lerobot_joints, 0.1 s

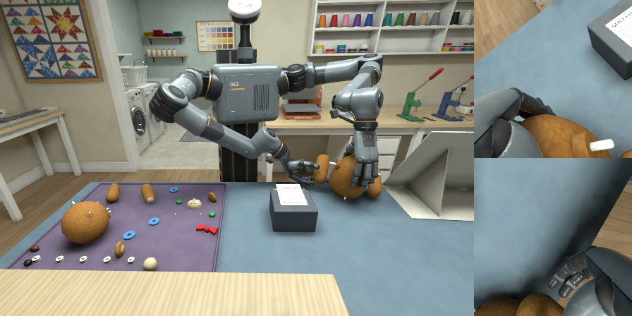R joints 80 41 -112 121 0 -25 -67, 412 155 60, 54 83 -12, -38 12 -92, 63, tips 17 7 123, 27 87 125, 6 87 125, -13 41 65. L joints 75 83 -80 123 83 -66 47, 509 226 115, -39 7 -92, -90 18 40, 96, tips 11 9 122, 29 -101 125, 6 -105 124, -17 -99 121. Torso joints 624. Base. Camera 1068 -289 469, -88 21 -42, 24 97 -2
{"right_j1.pos": 80.4, "right_j2.pos": 40.6, "right_j3.pos": -111.5, "right_j4.pos": 121.0, "right_j5.pos": -0.2, "right_j6.pos": -24.6, "right_j7.pos": -67.4, "right_grip.pos": 66, "right_thumb_x.pos": 16.9, "right_thumb_y.pos": 6.8, "right_thumb_z.pos": 123.4, "right_index_x.pos": 27.2, "right_index_y.pos": 86.5, "right_index_z.pos": 125.1, "right_middle_x.pos": 5.6, "right_middle_y.pos": 86.5, "right_middle_z.pos": 125.0, "right_ring_x.pos": -13.2, "right_ring_y.pos": 40.7, "right_ring_z.pos": 65.1, "left_j1.pos": 75.1, "left_j2.pos": 83.2, "left_j3.pos": -80.3, "left_j4.pos": 122.6, "left_j5.pos": 82.7, "left_j6.pos": -66.0, "left_j7.pos": 47.0, "left_grip.pos": 100, "left_thumb_x.pos": 11.4, "left_thumb_y.pos": 9.2, "left_thumb_z.pos": 122.4, "left_index_x.pos": 28.5, "left_index_y.pos": -100.7, "left_index_z.pos": 124.7, "left_middle_x.pos": 5.6, "left_middle_y.pos": -105.0, "left_middle_z.pos": 123.9, "left_ring_x.pos": -17.3, "left_ring_y.pos": -99.3, "left_ring_z.pos": 120.7, "t1.pos": 624.5, "forward.pos": 0.0, "left.pos": 0.0, "turn_left.pos": 0.0}

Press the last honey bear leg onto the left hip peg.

{"right_j1.pos": 80.2, "right_j2.pos": 45.6, "right_j3.pos": -112.6, "right_j4.pos": 125.9, "right_j5.pos": -2.0, "right_j6.pos": -25.0, "right_j7.pos": -67.6, "right_grip.pos": 65, "right_thumb_x.pos": 16.8, "right_thumb_y.pos": 7.2, "right_thumb_z.pos": 123.4, "right_index_x.pos": 27.1, "right_index_y.pos": 86.9, "right_index_z.pos": 125.1, "right_middle_x.pos": 5.6, "right_middle_y.pos": 85.7, "right_middle_z.pos": 124.9, "right_ring_x.pos": -13.4, "right_ring_y.pos": 40.8, "right_ring_z.pos": 65.4, "left_j1.pos": 73.8, "left_j2.pos": 82.7, "left_j3.pos": -81.3, "left_j4.pos": 122.0, "left_j5.pos": 82.9, "left_j6.pos": -64.9, "left_j7.pos": 46.2, "left_grip.pos": 83, "left_thumb_x.pos": 18.2, "left_thumb_y.pos": -49.3, "left_thumb_z.pos": 120.5, "left_index_x.pos": 26.6, "left_index_y.pos": -69.2, "left_index_z.pos": 126.6, "left_middle_x.pos": 5.6, "left_middle_y.pos": -85.3, "left_middle_z.pos": 124.4, "left_ring_x.pos": -17.3, "left_ring_y.pos": -91.3, "left_ring_z.pos": 122.0, "t1.pos": 623.4, "forward.pos": 0.0, "left.pos": 0.0, "turn_left.pos": 0.0}
